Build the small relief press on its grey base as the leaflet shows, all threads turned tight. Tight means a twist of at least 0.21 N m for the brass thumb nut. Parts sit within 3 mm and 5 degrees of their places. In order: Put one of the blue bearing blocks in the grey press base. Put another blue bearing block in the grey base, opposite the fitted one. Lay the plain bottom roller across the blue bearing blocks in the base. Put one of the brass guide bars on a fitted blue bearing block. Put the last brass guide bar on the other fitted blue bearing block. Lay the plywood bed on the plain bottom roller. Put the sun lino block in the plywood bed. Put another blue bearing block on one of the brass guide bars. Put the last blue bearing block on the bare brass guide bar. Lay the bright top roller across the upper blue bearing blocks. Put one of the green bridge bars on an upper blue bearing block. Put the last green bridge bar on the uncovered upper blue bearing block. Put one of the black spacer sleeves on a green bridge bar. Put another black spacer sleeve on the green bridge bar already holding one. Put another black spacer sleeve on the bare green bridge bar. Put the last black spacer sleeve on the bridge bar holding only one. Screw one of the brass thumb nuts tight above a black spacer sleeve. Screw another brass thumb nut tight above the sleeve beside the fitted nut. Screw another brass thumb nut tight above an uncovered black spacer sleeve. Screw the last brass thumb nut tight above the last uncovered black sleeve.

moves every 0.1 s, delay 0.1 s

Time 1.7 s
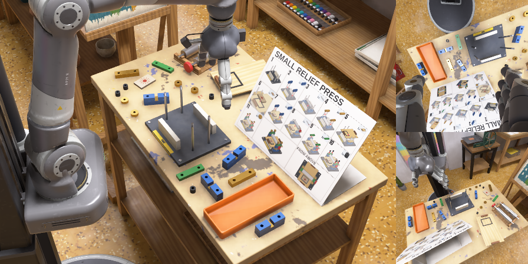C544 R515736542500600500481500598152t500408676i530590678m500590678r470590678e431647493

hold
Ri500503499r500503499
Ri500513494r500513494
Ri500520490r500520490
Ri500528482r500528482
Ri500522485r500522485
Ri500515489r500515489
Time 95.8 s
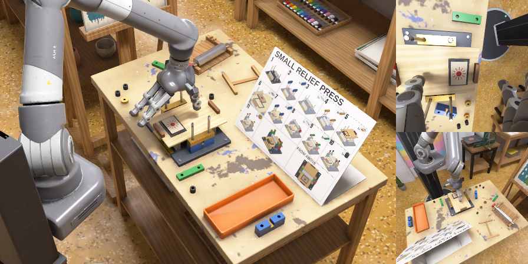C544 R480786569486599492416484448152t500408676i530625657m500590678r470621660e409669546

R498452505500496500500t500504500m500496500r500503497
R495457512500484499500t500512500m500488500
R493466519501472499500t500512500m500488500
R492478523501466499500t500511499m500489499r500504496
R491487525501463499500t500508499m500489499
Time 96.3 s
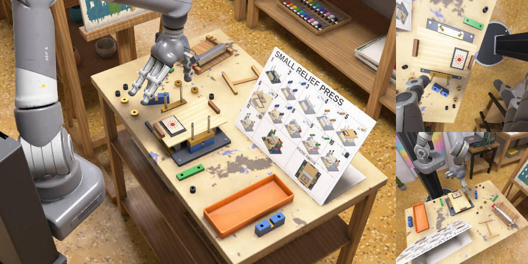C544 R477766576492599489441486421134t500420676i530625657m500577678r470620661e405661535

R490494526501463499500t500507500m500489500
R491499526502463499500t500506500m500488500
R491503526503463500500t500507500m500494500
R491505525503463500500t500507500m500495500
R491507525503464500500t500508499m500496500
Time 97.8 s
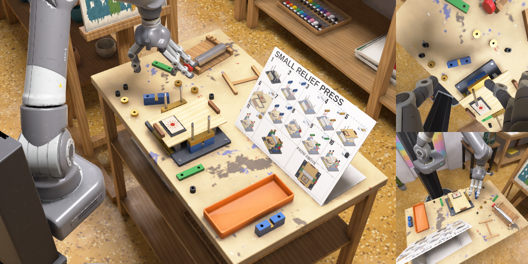C544 R465784612502600499600498491100t500437676i530622659m500560678r470622660e415665541

R498544507501485501500
R499538503501493501500r500504496
R500527500
R501514498
hold
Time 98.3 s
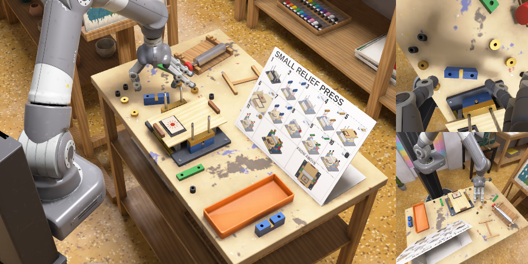C544 R464802615500600499599500513100t500437676i530623659m500560678r470622660e421673549

hold
hold
R500507500
R499515500
R499520500
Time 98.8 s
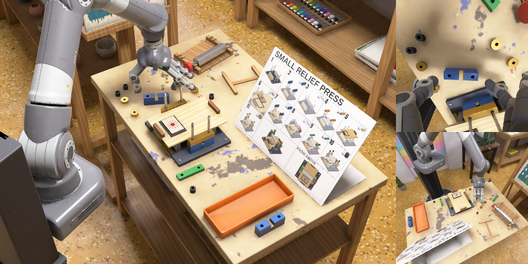C544 R464805615500600500599500512100t500437676i530623659m500560678r470622660e421674549

R500520500
R500516499500500499500
R500511500t500504500i500502498m500495500r500503497
R500505500t500512500m500488500
R500502500m500488500
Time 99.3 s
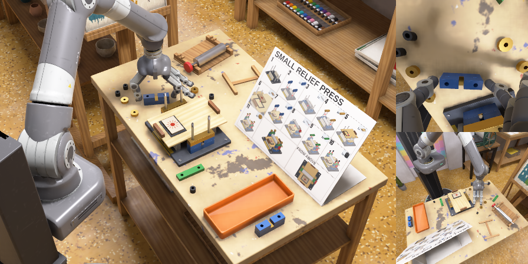C544 R464814615501600500599500512093t500440676i530622659m500556678r470621660e422679553

Rt500509500m500495500
Rt500497500i500502498m500495500
Rt500503500i500499500m500485499r500501499
Rt500510499i500496503m500476497r500497502
R500498499t500514499i500493506m500475497r500493505
R500486499t500518498i500494505m500475496r500493505
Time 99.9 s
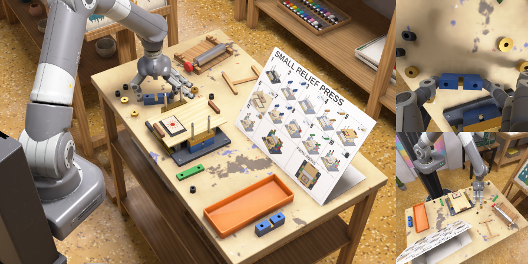C544 R464814615500600500599500512085t500442676i530616664m500550678r470617664e422679553

R501471499500499500500t500518499i500495503m500475496r500496503
R503455496500495500500i500496503r500499501
R507444491500490500500i500497502m500474496
R514443483500485500500
R520447475499481500500
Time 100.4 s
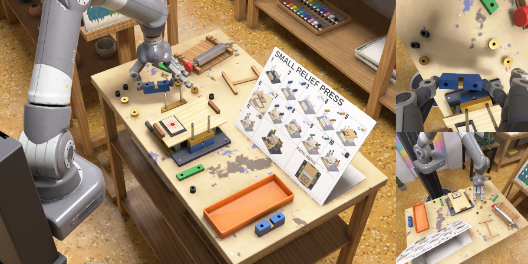C544 R466792612501600501597499523084t500443676i530608670m500550678r470608670e422666540

R526458467499480501500
R529471463499481501500i500499501r500499500
R525489469499487500500
R516503480499494500500
R507506492499498500500i500499500r500495503
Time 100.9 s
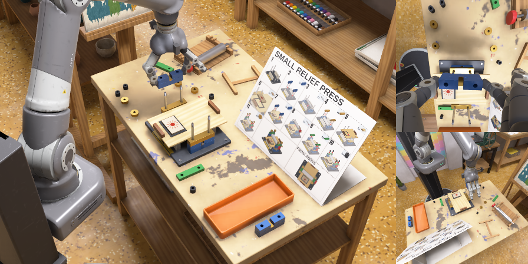C544 R479777595500600501586499552084t500443676i530607671m500550678r470607670e426658527

Ri500501499r500493504
hold
hold
Rr500497501
R500501500
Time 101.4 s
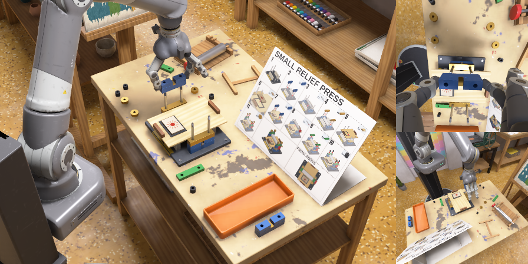C544 R480778594500600500585500552084t500443676i530603674m500550678r470601674e427658527

R500502501500500499500r500497501
R500504501r500496501
R500505500
R501505500
R501505500
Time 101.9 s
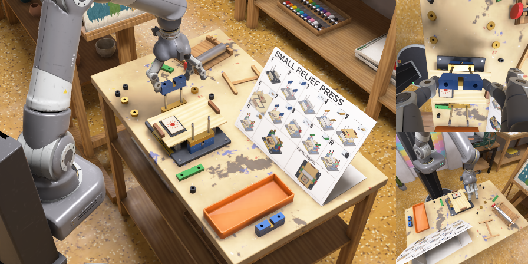C544 R480780594501600500585499552084t500443676i530603674m500550678r470595676e427659528

R500505500
R500504500
R500504499
R500505499
R500505500
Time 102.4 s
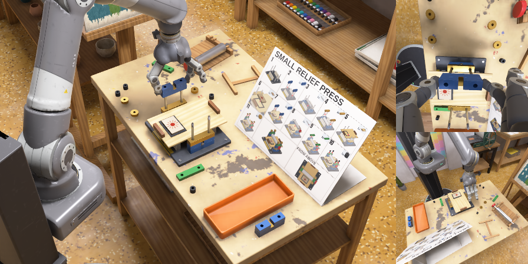C544 R481783594501600500585499552084t500443676i530603674m500550678r470595676e427660530

R500503500
hold
hold
R500509500
R500518500
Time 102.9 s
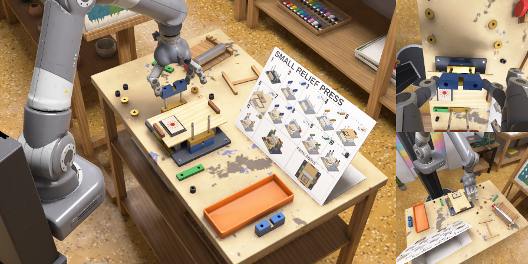C544 R481785594501600500585499552084t500443676i530603674m500550678r470595676e428660530

R500524500
R500524500
R500519500
R500512500
R500505500
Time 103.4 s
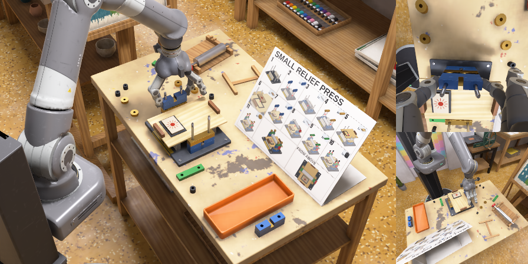C544 R481797594501600500585499552084t500443676i530603674m500550678r470595676e430665536

R500501500
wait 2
R500501500t500509500i500503498m500487499
Rt500499500i500501500m500499500
Rt500498500m500501500
R500498500t500497500m500502500
R500487499t500497500m500503500
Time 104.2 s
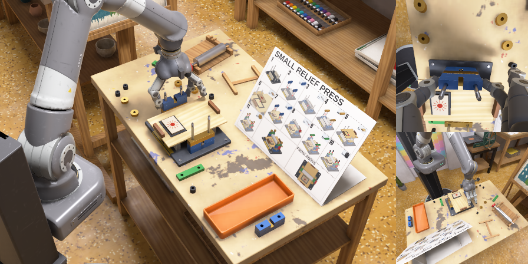C544 R481797594501600500585499552088t500440676i530603673m500552678r470595676e431665536

R502473496t500492500i500506496m500511500r500509496
R509463486t500490500i500514491m500513500r500516492
R517461474t500497500m500506500r500521488
R525472460500500501500t500502500i500512491r500519488
R530485452i500510492r500514489
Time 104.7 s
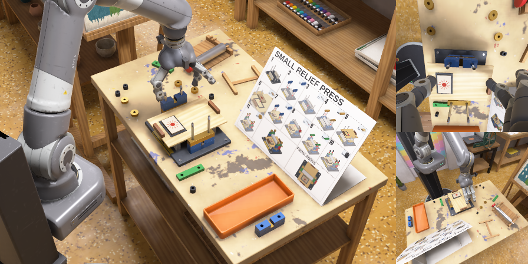C544 R487780583501600501585498553105t500434676i530616664m500562678r470615665e429657523

R532497449501500502500i500508493r500509493
R533503448502500502500m500499500
R533508448i500503497r500503497e513499488
R532511449501500501500e515502492
R532514450501500501500r500501499
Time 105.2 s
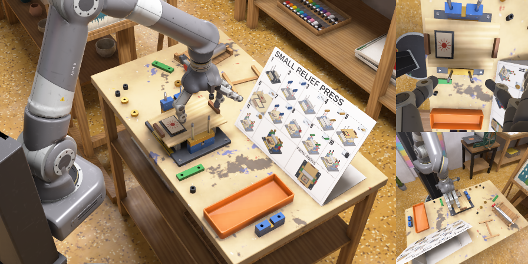C544 R505782554498600504585499553101t500437676i530624657m500561678r470622660e436655514

R532514450501501501500r500505496
R532513449502501501500r500505496
R532513449502500501500r500502498
R532513450502500501500
R531514450r500500499
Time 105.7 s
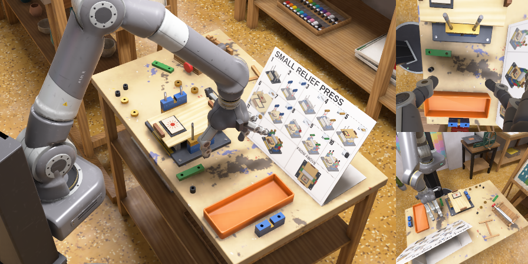C544 R523790526496600508585500553101t500437676i530624657m500561678r470623659e451659508

R532514450501500501500r500503497
R531513450502500501500
R532514449502501501500
R531514449
R531513451501500500500
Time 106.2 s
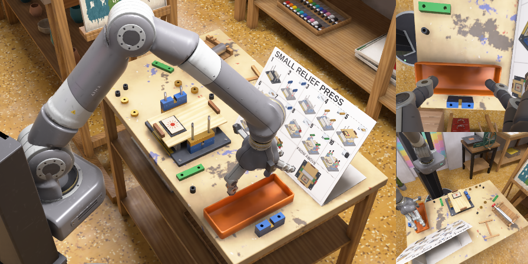C544 R539797500493599510585501552101t500437676i530624657m500561678r470622659e465666501

R529512455501500500500
R522510463
R515507475
R507503488
R502500497
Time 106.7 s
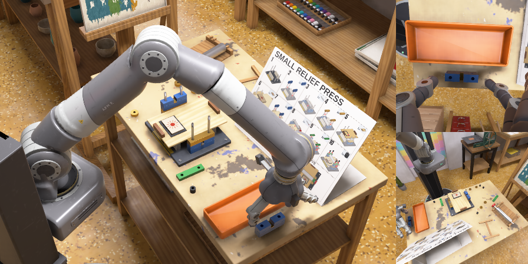C544 R552802480492599512585500552101t500437676i530624657m500561678r470623659e478676491

hold
hold
R500507501
R500515501
R499520501
